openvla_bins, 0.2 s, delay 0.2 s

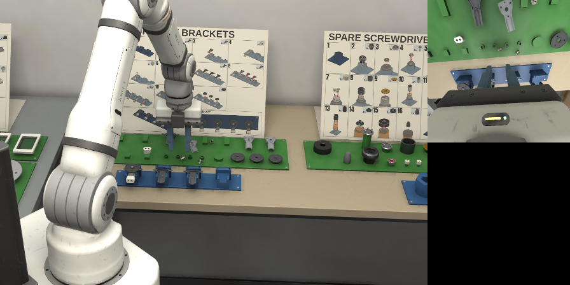R -88 8 1820, -2 85 52, 100 3 -2, 30. Base. Camera 1024, 2 -85 -52

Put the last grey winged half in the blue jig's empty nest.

124 122 139 128 128 128 70 128 128 128
